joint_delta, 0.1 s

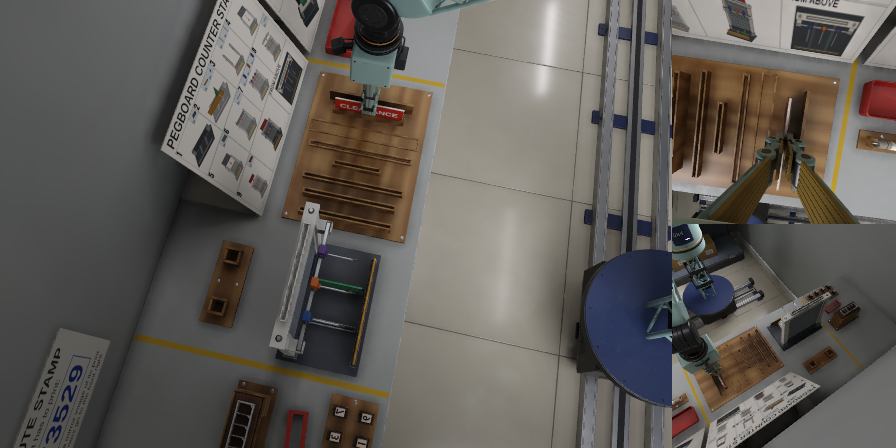R joints 11 69 61 0 49 -11, 1020 -196 56, 0 0 -100, 0 -100 0, 3. Torso joints 262. Camera 958 441 1096, 7 -31 -95, -98 -22 0

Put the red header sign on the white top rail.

R500491503500507500497
